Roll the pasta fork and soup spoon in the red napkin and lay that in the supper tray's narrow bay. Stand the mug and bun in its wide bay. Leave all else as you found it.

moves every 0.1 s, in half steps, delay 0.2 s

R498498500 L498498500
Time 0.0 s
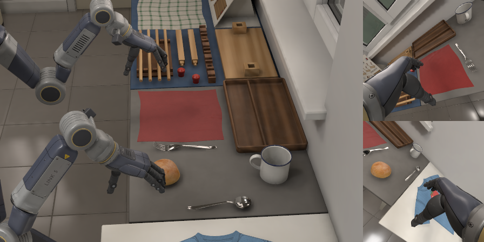C540 R467743482500600500598500522096t515488623i521606624m504606625r487607622l472604602e398745440 L467742606500600500402500478096t515512623i521394624m504394625r487393622l472396602e394751597

hold
Li501500500r500511501l500502501
L498500502i502500500m501500500r500542494l502524507
Lm502500500r502564467l506554496
Li502500500r503552448l507562468
Lr502525456l504539454
Ll502512462
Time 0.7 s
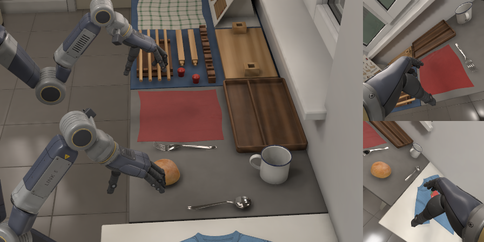C540 R467743482500600500598500522096t515488623i521606624m504606625r487607622l472604602e398745440 L467742606500600500402500478096t515512623i523395624m505394625r488436614l474422609e394751597

Lr500500495
Lr500499495l501499494
hold
Ri501500500r500489501l500498501 Ll500500499
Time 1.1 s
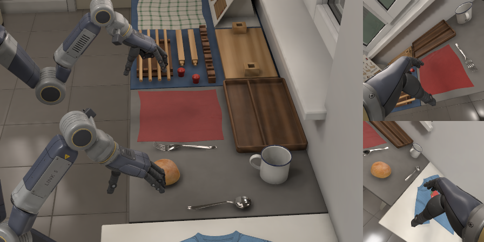C540 R467743482500600500598500522096t515488623i521606624m504606625r487607622l472604602e398745440 L467742606500600500402500478096t515512623i524395624m506394625r490461571l479461562e394751597

Ri502500500m501500500r500458494l502476507
Rm502500500r502436467l506446496
Rm502500500r503448447l507438468
Ri501500500r502475456l504461454
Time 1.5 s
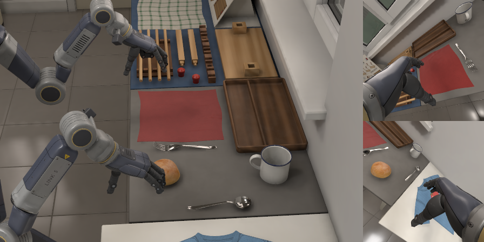C540 R467743482500600500598500522096t515488623i522605624m504606625r487578620l473590608e398745440 L467742606500600500402500478096t515512623i524395624m506394625r490460567l479461560e394751597

Rl502488462
Rl500500484
Rr500501495l501500495
B503501501
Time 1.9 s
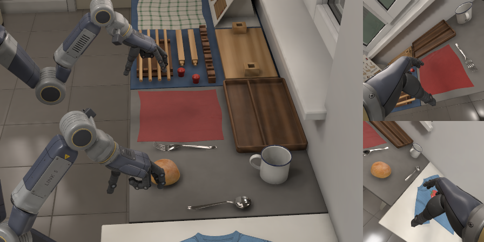C540 R467743482500600500598500522096t515488623i524605624m506606625r490539571l478538565e398745440 L467742606500600500402500478096t515512623i524395624m506394625r490460567l479461560e394751597

B510504503
Rl500501499 B520509506
B531513508
B540517511
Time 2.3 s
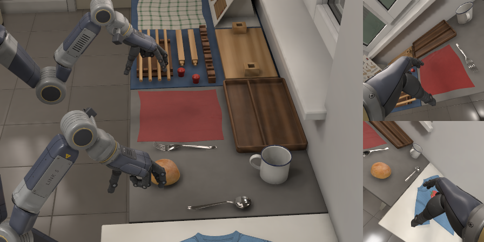C540 R469742484500600501598500522096t515488623i524605624m506606625r490540567l479538560e403745443 L468742608500600500403500477096t515512623i524395624m506394625r490460567l479461560e397751600

B546520513
B550522514
B553523515
B555524516
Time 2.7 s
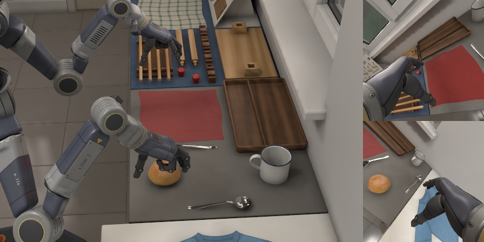C540 R488743501500600500597500526096t515488623i524605624m506606625r490540566l479539560e424745458 L482743624500600500403500474096t515512623i524395624m506394625r490460567l479461560e411751614

L496498500 B554523516
B551522514
B546520513
B539517511
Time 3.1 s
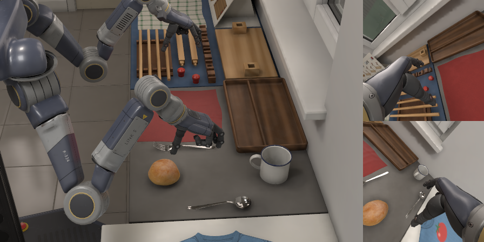C540 R510743523500600500595500530096t515488623i524605624m506606625r490540566l479539560e447745478 L499743647500600500405500469096t515512623i524395624m506394625r490460567l479461560e428751633

B531513509
R494498497 B523509506
B513505504
hold
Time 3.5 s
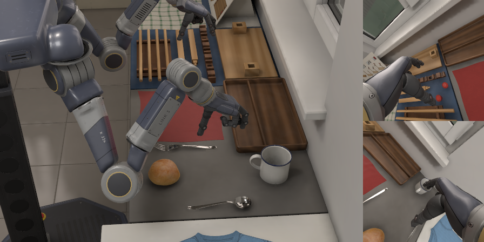C540 R523743538500600500594500533096t515488623i524605624m506606625r490540566l479539560e459745488 L508743661500600500406499467096t515512623i524395624m506394625r490460567l479461560e436751643

hold
hold
hold
hold
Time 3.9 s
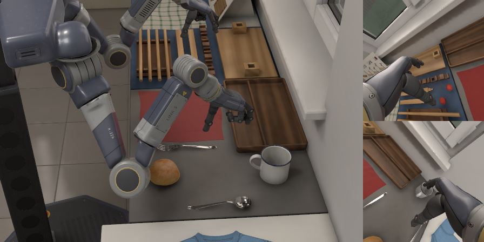C540 R525742540500600500594500534096t515488623i524605624m506606625r490540566l479539560e462745491 L510742663500600500406500466096t515512623i524395624m506394625r490460567l479461560e438751645

hold
hold
hold
hold
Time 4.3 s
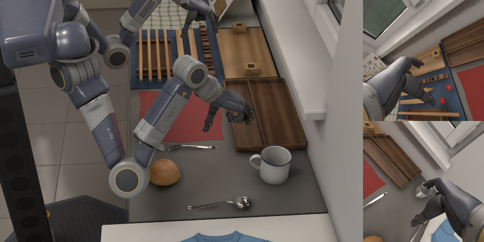C540 R526743541500600500594500534096t515488623i524605624m506606625r490540566l479539560e463745491 L510743664500600500406500466096t515512623i524395624m506394625r490460567l479461560e439751645

hold
hold
L502494500500502498500
L510486499503506494500e503494512
L516480498505512493500e503492525
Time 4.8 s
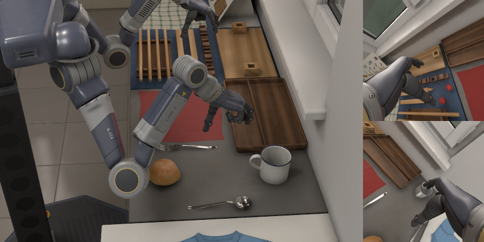C540 R526743541500600500594500534096t515488623i524605624m506606625r490540566l479539560e463745491 L510742664500600500406500466096t515512623i524395624m506394625r490460567l479461560e439751645

L523474497507516489500e502488534
L527470495508518487500e501486542
L529466493508522487500e500480550
L527470491510526487500e495478558
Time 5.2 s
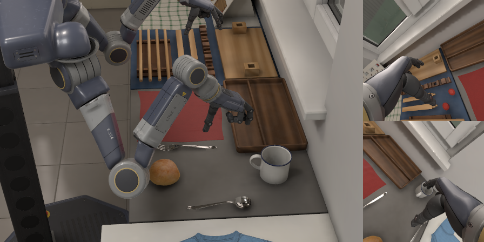C540 R526743541500600500594500534096t515488623i524605624m506606625r490540566l479539560e463745491 L515737663507600504403508476096t515512623i524395624m506394625r490460567l479461560e439748653

L525474491510528487500e488476563
L521484492509528491500e484472569
L513496493507526495500e477468572
L504512498506524499500e469468573
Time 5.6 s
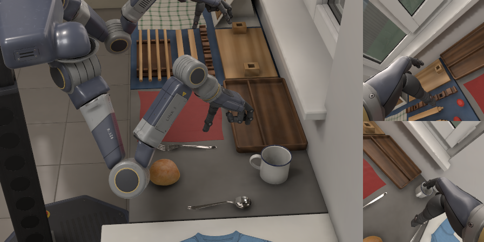C540 R526743541500600500594500534096t515488623i524605624m506606625r490540566l479539560e463745491 L522732661517598509402517496096t515512623i524395624m506394625r490460567l479461560e437743666

L496526503504522502500e463466570
L489536511499520508500e458464567
L480544518497516510500e452464563
L473552523495512511500e451466557
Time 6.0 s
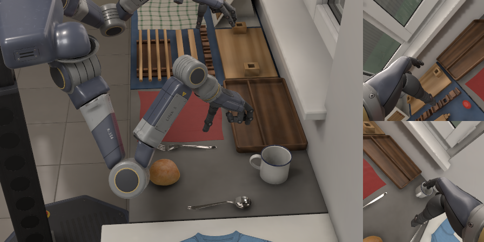C540 R526743541500600500594500534096t515488623i524605624m506606625r490540566l479539560e463745491 L523735661518598510402516514096t515512623i524395624m506394625r490460567l479461560e429735682

L467554526492506513500e452468549
L464552530492502513500e455468541
L464548528492500513500e458472531
L467540524493500511500e465476524
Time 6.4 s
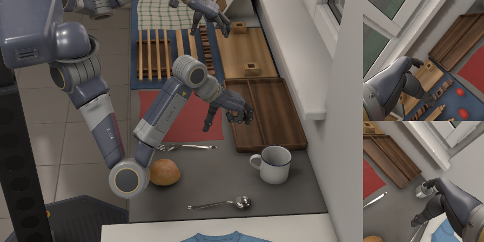C540 R526743541500600500594500534096t515488623i524605624m506606625r490540566l479539560e463745491 L518745666510599506403509521096t515512623i524395624m506394625r490460567l479461560e421730691

L473532521495498509500e474482519
L480522516495498505500e482488512
L489510507e491494505
L496500502
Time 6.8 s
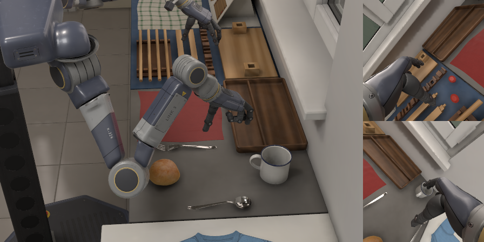C540 R526743541500600500594500534096t515488623i524605624m506606625r490540566l479539560e463745491 L511755671501600501402501520096t515512623i524395624m506394625r490460567l479461560e413725697

hold
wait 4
L496498500
hold
hold
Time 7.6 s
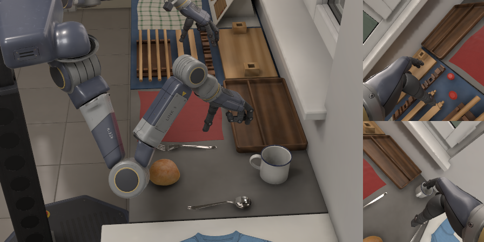C540 R526743541500600500594500534096t515488623i524605624m506606625r490540566l479539560e463745491 L510756672500600500402500520096t515512623i524395624m506394625r490460567l479461560e411724697

R499508492500490500500t500502501i500497501m500498500
R500520482500478500500t500510501i500487501m500490500
R502534466500464500500t500511501i500485501m500488500
R503548454500452500500t500513501i500488500m500488500
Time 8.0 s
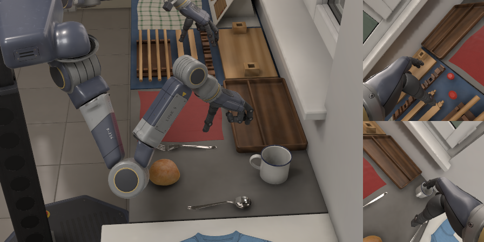C540 R526743540500600500593500536096t515488623i524605624m506606625r490540566l479539560e462745491 L509756672500600500402500520096t515512623i524395624m506394625r490460567l479461560e411724697

R504556448500444500500t500512500i500490500m500488500
R504558446500438498500t500512500i500489500m500488500
R507558444500436498500t500512500i500489500m500488500
R507560444500438500500t500512500i500489500m500488500
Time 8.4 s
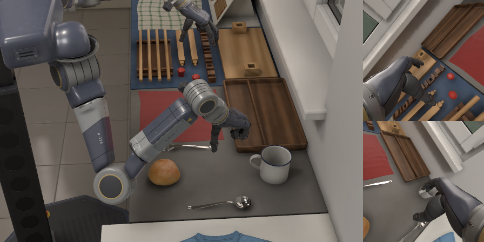C540 R527753531499600500576501565072t515503625i524588626m506591625r490540566l479539560e453749489 L509756672501600500402501520096t515512623i524395624m506394625r490460567l479461560e411724697

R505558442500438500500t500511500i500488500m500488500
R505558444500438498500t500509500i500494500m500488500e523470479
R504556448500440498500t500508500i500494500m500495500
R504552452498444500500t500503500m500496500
